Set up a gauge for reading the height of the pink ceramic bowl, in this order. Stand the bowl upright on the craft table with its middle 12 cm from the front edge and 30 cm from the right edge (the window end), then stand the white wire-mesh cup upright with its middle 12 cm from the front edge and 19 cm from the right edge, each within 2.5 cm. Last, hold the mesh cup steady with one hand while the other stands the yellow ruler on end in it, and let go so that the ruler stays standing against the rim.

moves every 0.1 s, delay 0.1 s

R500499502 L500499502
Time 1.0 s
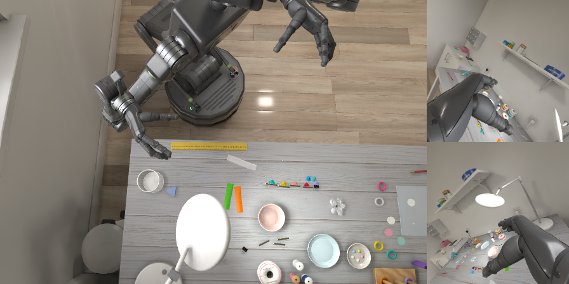C578 R464683292594527482488478403096t515488623i521606624m504606625r487607622l472604602e401752326 L548647335469523408407515535096t515512623i521394624m504394625r487393622l472396602e600684409

R499496502 L499496503e498501495
R499490503e502494499 L498489504e494502490
R498482504499500499500e503487499 L497482504499500499500e491499489
R498477504e502482500 L497477504e489495490
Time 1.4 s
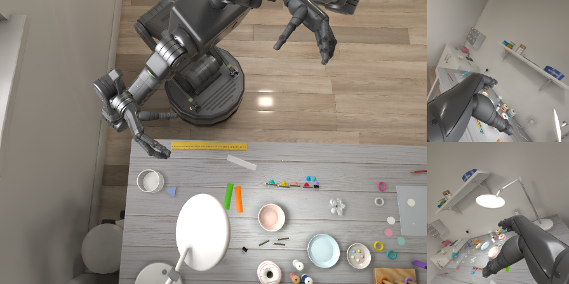C578 R463679292595527482488477403096t515488623i521606624m504606625r487607622l472604602e401749326 L547643335469523408408516535096t515512623i521394624m504394625r487393622l472396602e598684406

R499472503e500476500 L499472504e487492491
R500471502e499473501 L500471503e487490493
R500473502e499475503 L500474502e488489496
R500477501e500480505 L501478501e490489498
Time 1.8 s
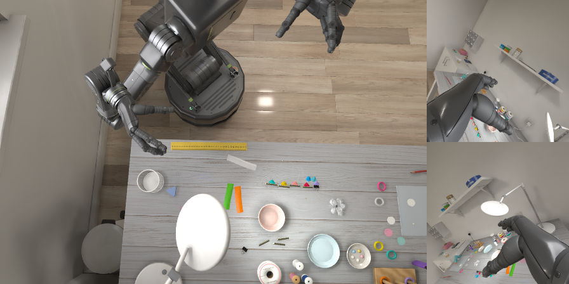C578 R463668293595526482488477403096t515488623i521606624m504606625r487607622l472604602e401738326 L546632336469523408408516535096t515512623i521394624m504394625r487393622l472396602e593679404

R501476501e500478504 L501477500e490488499
R501477501e499479505 L501477501e490488499
R500478501e500480505 L501479501e490489499
R501478501e500479504 L501478501e490488499
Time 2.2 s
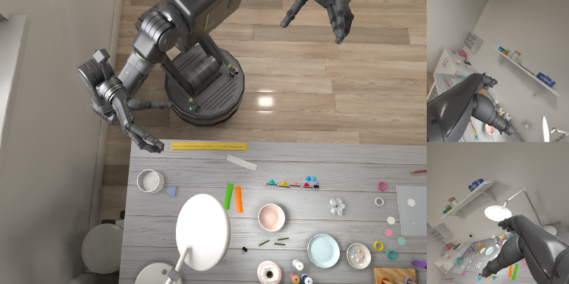C578 R463659293595526482488477403096t515488623i521606624m504606625r487607622l472604602e401729328 L546623336469523408408516535096t515512623i521394624m504394625r487393622l472396602e589674404

R501477500e500479503 L501478500e489488498
R501479500e500480503 L501479500e489490497
R501479500e501480502 L502480500e488491496
R502481500e502482502 L502482500e488493496
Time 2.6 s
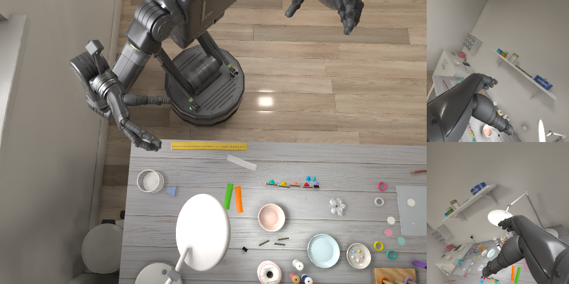C578 R463650292595526482488477403096t515488623i521606624m504606625r487607622l472604602e401720329 L547614336469523408408516535096t515512623i521394624m504394625r487393622l472396602e585670403

R502483500500500501500e503484503 L502484499500500501500e486495495
R502488500e505489504 L502489499e486499494
Re505496502 L502496500e487505492
R502499501 L502500500e491506493
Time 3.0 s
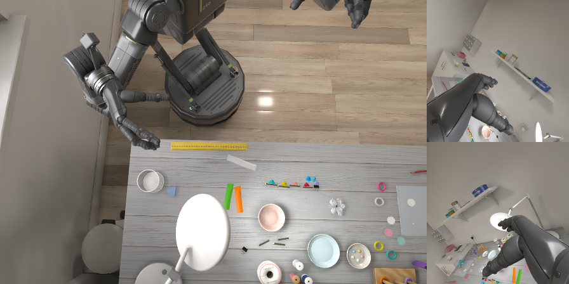C578 R464645292595527482488477403096t515488623i521606624m504606625r487607622l472604602e402715330 L547610335469523408408515535096t515512623i521394624m504394625r487393622l472396602e579670400

hold
hold
R500498501500500500500
hold
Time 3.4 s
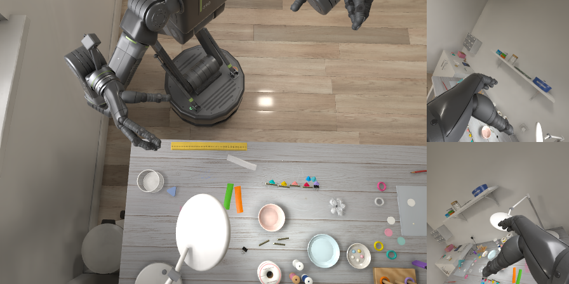C578 R464646292595527482488477403096t515488623i521606624m504606625r487607622l472604602e403715330 L548610334469523408408515535096t515512623i521394624m504394625r487393622l472396602e579670400

Rm500499500
Ri498500500m500488501r500494501l500499500
Ri496500500m500457488r500467498l502482507
Ri495500500m502442464r502438474l505451500
Rm502455454r502444453l507437475
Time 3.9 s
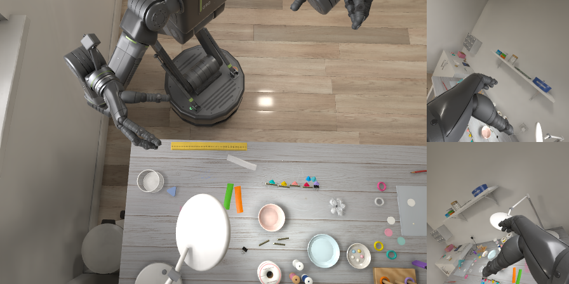C578 R464646291595527482488478403088t515488623i518605624m504577621r487586622l473594607e403715330 L547610335469523408408515535096t515512623i521394624m504394625r487393622l472396602e579670400

Ri498500500m502479464r503468451l505454452
Rm501495484r502492471l503482460
Rm500498493r500499490l501500479
Rm500499496l501500496
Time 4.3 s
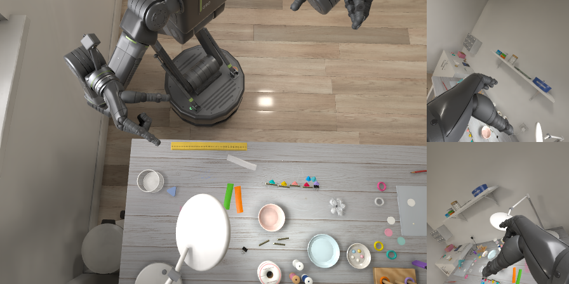C578 R464646292595527482488478403072t515488623i516605624m506544578r490540571l478538564e403715330 L547610335469523408408515535096t515512623i521394624m504394625r487393622l472396602e579670400

R502503501500500501500t500505501i499495501m500500497r500501496l500501497
R505513500500500504500t500510501i499489501
R508525499501500508500t500512501i500489501l500501498
R510534498501500511500t500511499i500488496
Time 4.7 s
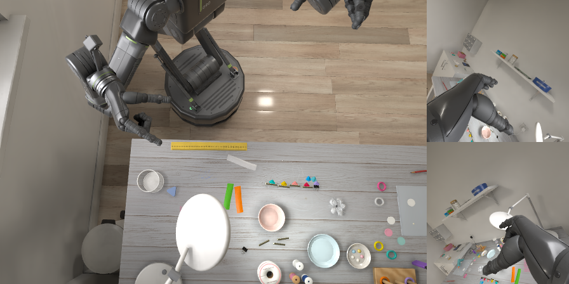C578 R465650291593531482489477403060t515495624i515597625m506544575r490540567l478539560e403718332 L547610335469523408408515535096t515512623i521394624m504394625r487393622l472396602e579670400

R512541497501500512500t500511494i500487488
R513547496501500514500t500512487i501486483
R515551496502501516500t500512484i501490487
R515552496502501516500t500505491i501497493
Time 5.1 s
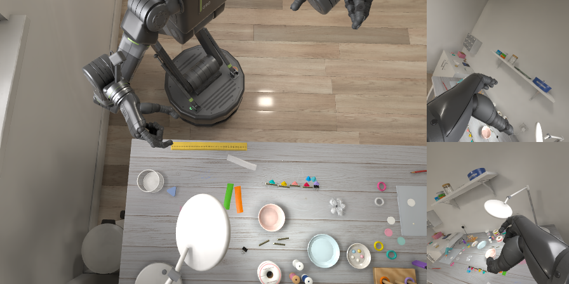C578 R470669289586548483493477403036t516511616i516579611m506544575r490540566l479539560e403725339 L547610335469523408408515535096t515512623i521394624m504394625r487393622l472396602e579670400

R515552496501500516500t500505493i500498498
R515551495501500516500t500504498i500497499m500500499r500500499
R515551495501500516500t500500499i500499500m500500499r500500499
R516551497502501516500t500501499m500499500r500499500
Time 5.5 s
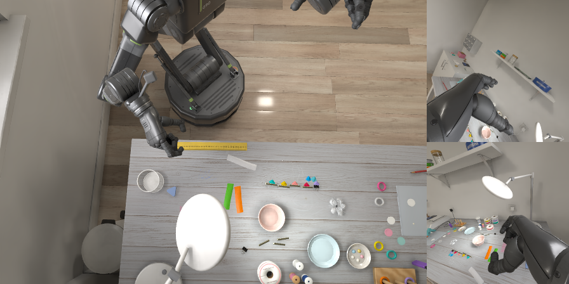C578 R475692287573567483498478402027t516517607i516575607m506544574r490540566l479539560e401729346 L547610335469523408408515535096t515512623i521394624m504394625r487393622l472396602e579670400

R517551499503501517500m500500501r500500501
R517548501503501518500
R517543504504501519500
R518537508505502519500
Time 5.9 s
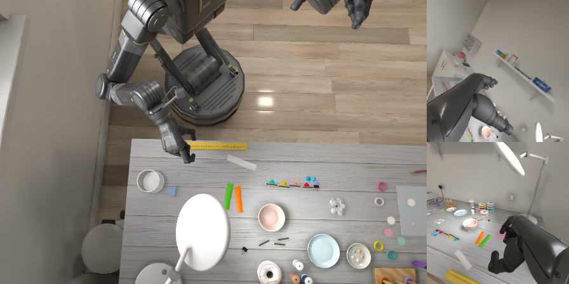C578 R481714287554583486502482402027t516518607i516576607m506544575r490540567l479539560e400728345 L547610335469523408408515535096t515512623i521394624m504394625r487393622l472396602e579670400

R517531512505502519500r500500499
R516525514506502519500
R516522516506502519500
R516521517506503518500
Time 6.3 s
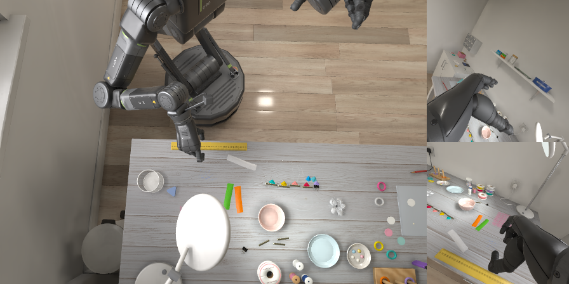C578 R487727292528596491503490401027t516518606i516576607m506544575r490540566l479539559e407722333 L547610335469523408408515535096t515512623i521394624m504394625r487393622l472396602e579670400

R515526517506503517500
R514536516506502516500
R510542513505501512500
R506541508503501507500 L500499502
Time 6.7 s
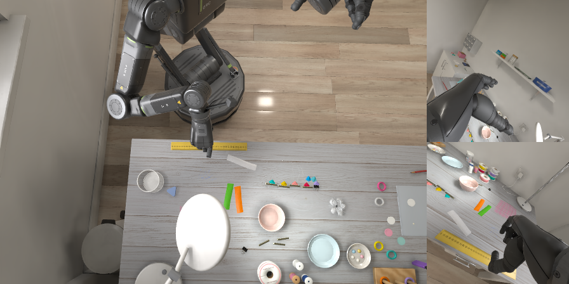C578 R492741298504600498500498400027t516518606i516576607m506544575r490540566l479539559e419727330 L548610334469523408408515535096t515512623i521394624m504394625r487393622l472396602e579670400

R502534504501500503500
R500525503
R500516502500500500500
hold
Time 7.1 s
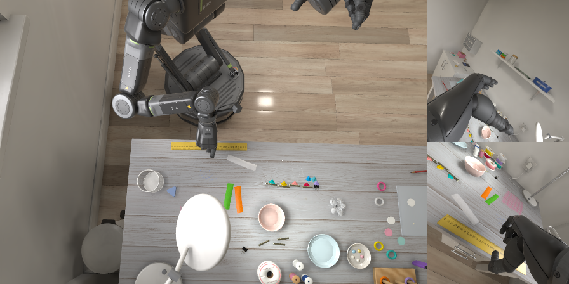C578 R493754300500600500500500400027t516518606i516576607m506544575r490540566l479539559e418730333 L547610335469523408408515535096t515512623i521394624m504394625r487393622l472396602e579670400

hold
hold
R500499501
R500500501e498497498
R500504501
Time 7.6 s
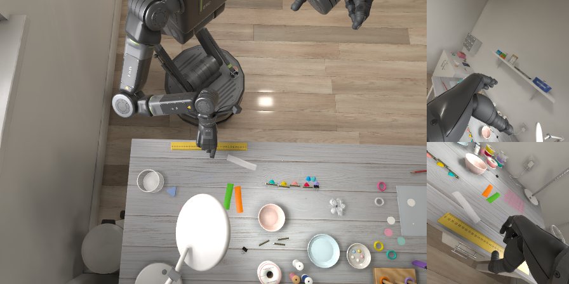C578 R493756299500600500500500400027t516518606i516576607m506544575r490540566l479539559e417730333 L548610335469523408408515535096t515512623i521394624m504394625r487393622l472396602e579670400

R500510500
R500515500
R500516500
R500514501
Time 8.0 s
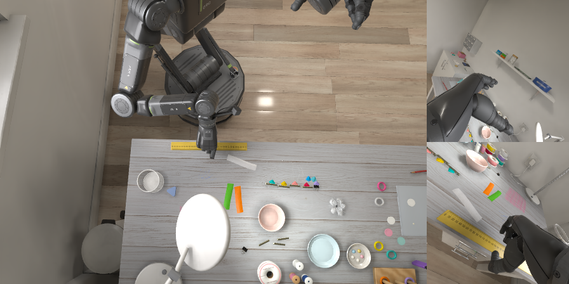C578 R493761299500600500500500400027t516518606i516576607m506544575r490540566l479539559e416730335 L548610334469523408408515535096t515512623i521394624m504394625r487393622l472396602e579670400

R500512501
R500508501
R500505501
R500503501
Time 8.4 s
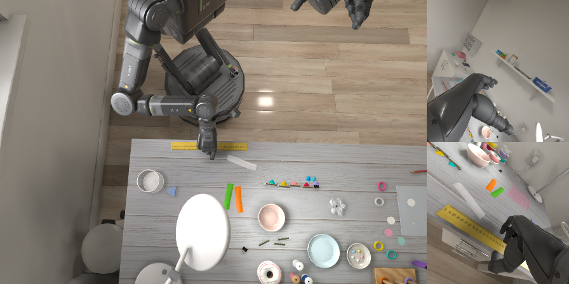C578 R493765299500600500500500400027t516518606i516576607m506544575r490540566l479539559e415731336 L548610335469523408408515535096t515512623i521394624m504394625r487393622l472396602e579670400

hold
hold
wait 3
R500497502
hold
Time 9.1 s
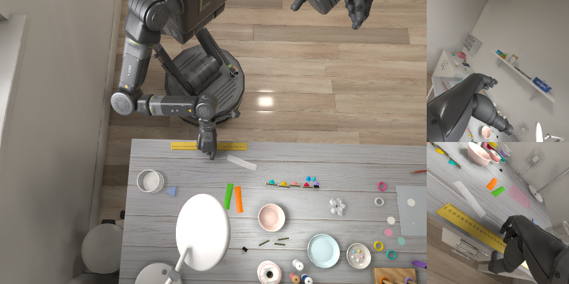C578 R493766299500600500500500400027t516518606i516576607m506544575r490540566l479539559e415731336 L548610335469523408408515535096t515512623i521394624m504394625r487393622l472396602e579670400

hold
hold
R501499501
R501500501
hold
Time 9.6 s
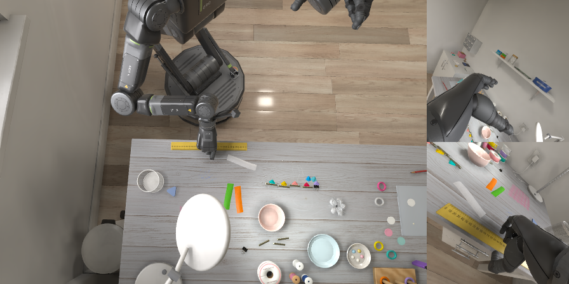C578 R493766299500600500500500400027t516518606i516576607m506544575r490540566l479539559e416732336 L548610335469523408408515535096t515512623i521394624m504394625r487393622l472396602e579670400

R500500501
R500501501
hold
R500500501
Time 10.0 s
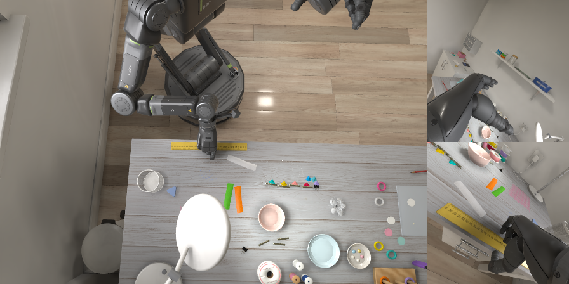C578 R493767299500600500500500400027t516518606i516576607m506544575r490540566l479539559e416732337 L548610335469523408408515535096t515512623i521394624m504394625r487393622l472396602e579670400

R500500501
R500501501
hold
R500501501
